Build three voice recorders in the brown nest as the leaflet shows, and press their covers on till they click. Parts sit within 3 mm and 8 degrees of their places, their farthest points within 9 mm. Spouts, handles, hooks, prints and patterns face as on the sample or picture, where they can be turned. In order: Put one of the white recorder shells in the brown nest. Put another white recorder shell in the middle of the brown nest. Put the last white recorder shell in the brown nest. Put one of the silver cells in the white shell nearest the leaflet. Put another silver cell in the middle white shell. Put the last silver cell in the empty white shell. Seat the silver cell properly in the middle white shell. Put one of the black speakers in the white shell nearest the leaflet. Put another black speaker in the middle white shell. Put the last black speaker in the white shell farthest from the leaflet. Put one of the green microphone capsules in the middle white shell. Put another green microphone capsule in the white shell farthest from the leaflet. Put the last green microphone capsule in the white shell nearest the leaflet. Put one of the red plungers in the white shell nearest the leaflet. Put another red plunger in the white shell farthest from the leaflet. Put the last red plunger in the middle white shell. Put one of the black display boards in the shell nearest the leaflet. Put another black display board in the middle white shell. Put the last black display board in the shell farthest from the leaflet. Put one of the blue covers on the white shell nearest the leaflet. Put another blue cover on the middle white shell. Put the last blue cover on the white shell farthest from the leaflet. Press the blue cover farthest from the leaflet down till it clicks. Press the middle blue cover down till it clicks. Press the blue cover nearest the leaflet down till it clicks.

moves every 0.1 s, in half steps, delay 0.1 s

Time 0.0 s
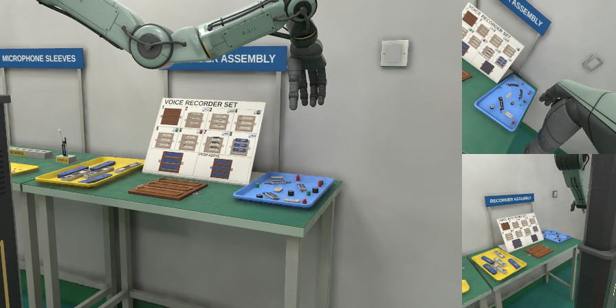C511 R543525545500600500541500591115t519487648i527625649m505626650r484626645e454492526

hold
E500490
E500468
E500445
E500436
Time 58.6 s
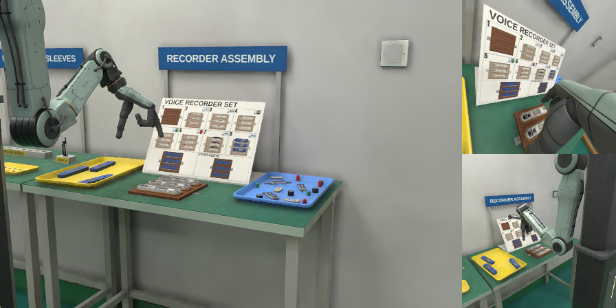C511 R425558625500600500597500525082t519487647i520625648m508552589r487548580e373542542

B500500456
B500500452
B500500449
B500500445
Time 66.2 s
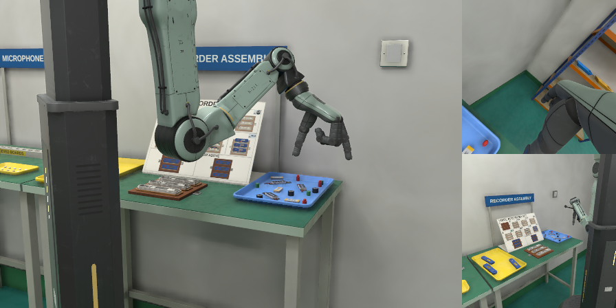C511 R559558548500600500595500468082t519487647i520625648m508552589r487548580e471542505

B500500548
B500500542
R500500498 B500500537
B500500531
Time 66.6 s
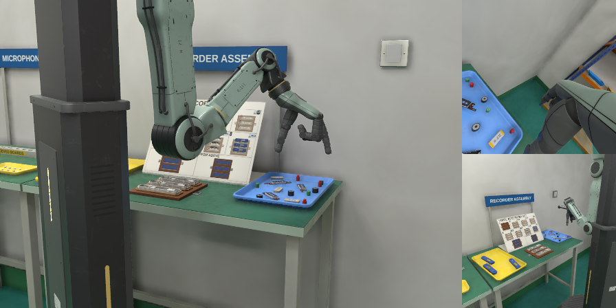C511 R549558564500600500599500483082t519487647i520625648m508552589r487548580e469542508

B500500525
B500500518
R501500498 B500500511
hold
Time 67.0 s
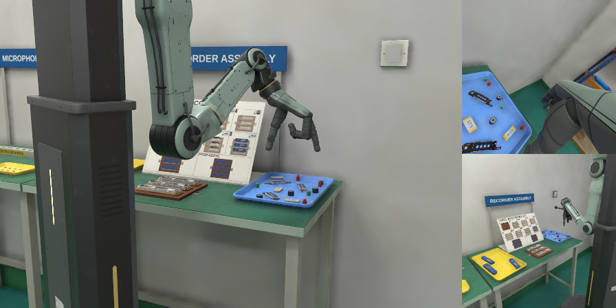C511 R543558572500600500600500491082t519487647i520625648m508552589r487548580e467542510

hold
hold
B500500500 E502500
E515500
E540500
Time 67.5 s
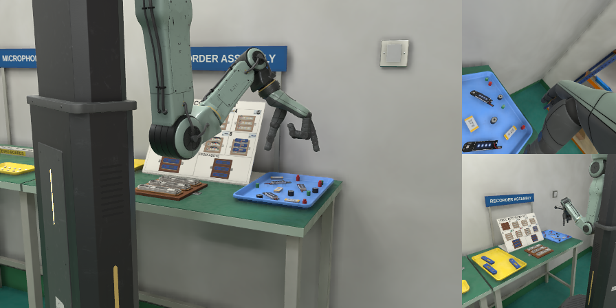C511 R543558572500600500600500492082t519487647i520625648m508552589r487548580e467542510

E572500
E603500
E627500
E643500
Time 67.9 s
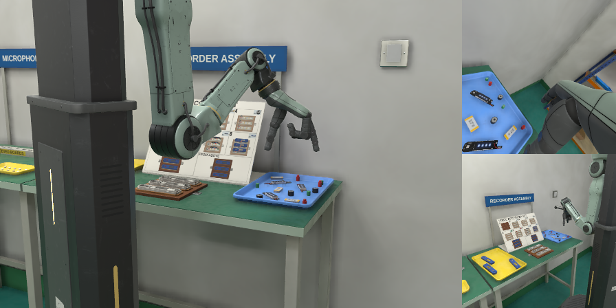C511 R543558572500600500600500492082t519487647i520625648m508552589r487548580e467542510

E649500
E643500
E627500
E602500
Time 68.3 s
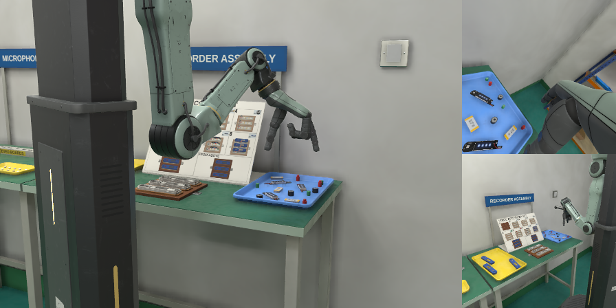C511 R543558572500600500600500492082t519487647i520625648m508552589r487548580e467542510

E570500
hold
hold
hold
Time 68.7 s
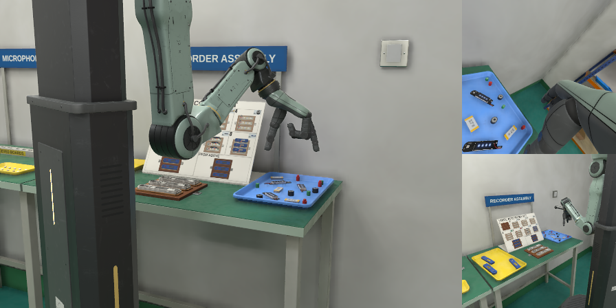C511 R543558572500600500600500492082t519487647i520625648m508552589r487548580e467542510

hold
hold
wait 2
R498504506500502500500t500506502i500493502
R498514514500504500500t500510501i500489501
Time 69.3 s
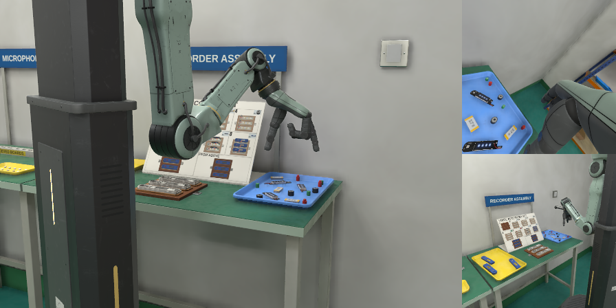C511 R543558572500600500600500492082t519487647i520625648m508552589r487548580e467542510

R494532534500510498500t500512501i500487501
R491552554500516496500t500511500i500489500
R487568572500520496500t500510499i500490500
R485576580500524496500t500510500i500489497
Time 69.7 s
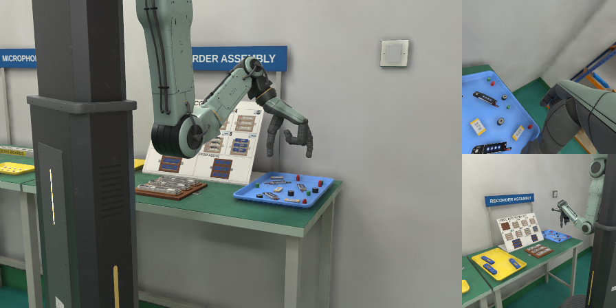C511 R541566580501600500599499484062t520500649i520610650m508552589r487548580e468542513

R487576578500524496500t500509497i500489491
R487574574500522498500t500510491i501490486
R489574562500518498500t502511484i502491484
R491576546500512498500t502509484i502491489
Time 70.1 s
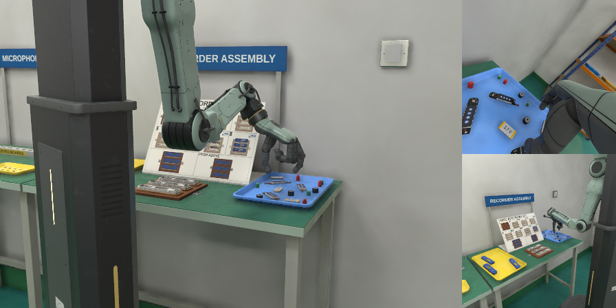C511 R538583597504600498594496467041t520513646i520595641m508552589r487548580e472540526

R494558526500508498500t502508488i502491495
R498532510t501508494i501490499
R500514502t500510498i500495500
Rt500505501i499500500
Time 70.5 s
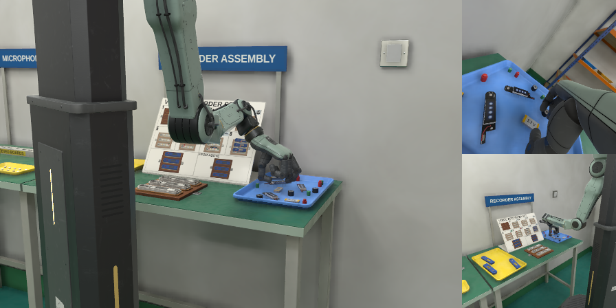C511 R537595604505600497591494460024t522525629i523583630m508552589r487548580e474538533

Rt500498500i500499499m500500499r500500499
Rt500498500i500498500m501500500r500501500
Rt500502499r500500501
Rt500504500m500500501r500500501
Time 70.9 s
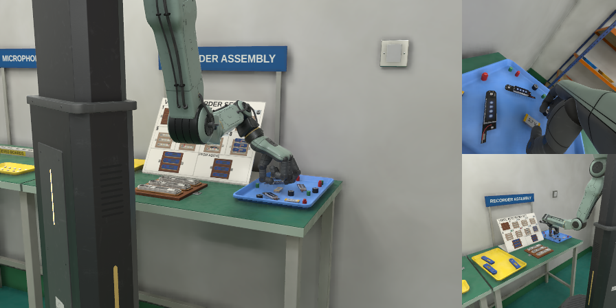C511 R537596604505600498592494460020t522528629i523581630m508552589r487548579e474538533

Rt500505500
Rt500501499i500498499m500500499r500500499
Rt500499500i500499500m500501500
R500504502t500499500
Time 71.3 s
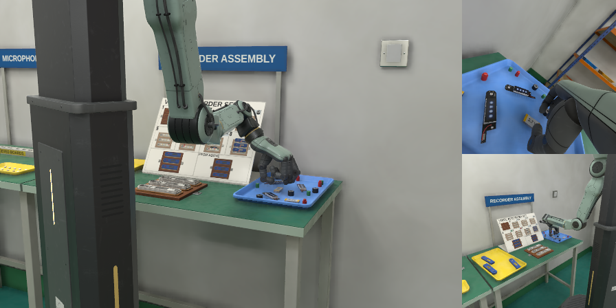C511 R537596604505600498592494460015t522532629i523580630m508552590r487548580e474538533

R502512504t500502500i500498500m500500499r500500499
R502522504502500502500t500502500i500501500m500500501r500500501
R500530502i500501500r500500501
R500526502500502500500m500500501
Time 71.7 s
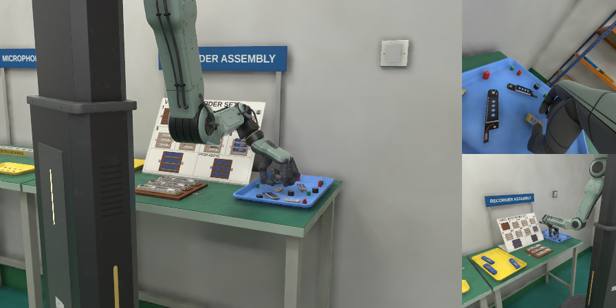C511 R537598604505600498592495460014t522532628i523578630m508553589r487548579e474538534

R500514500
R500506500
Rt500501500i500499500
Rt500504500i500496500
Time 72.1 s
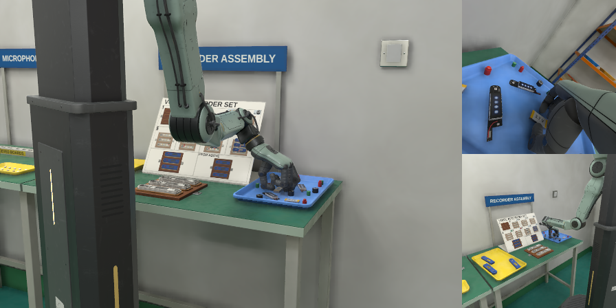C511 R537602605505600498591495460013t522533628i523579630m508553590r487548580e474537534

Rt500504501i500495500
Ri500495500
Ri500495500
Rt500502500i500495500
